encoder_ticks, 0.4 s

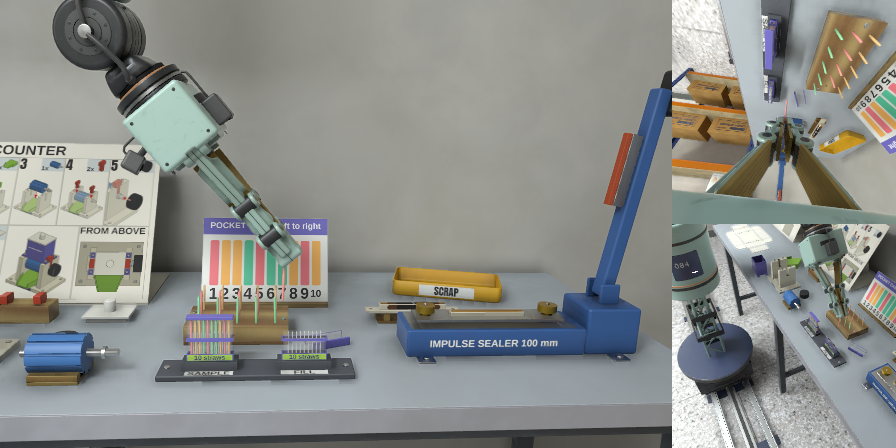R joints -41 49 127 44 -37 -4, 702 395 158, 64 1 -77, 0 100 1, 3. Torso joints 259. Camera 698 -339 332, 10 98 -19, 100 -9 3
1584,2602,3489,2550,1632,2002,3,259

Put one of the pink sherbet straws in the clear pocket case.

1618,2605,3517,2497,1610,2030,4,259
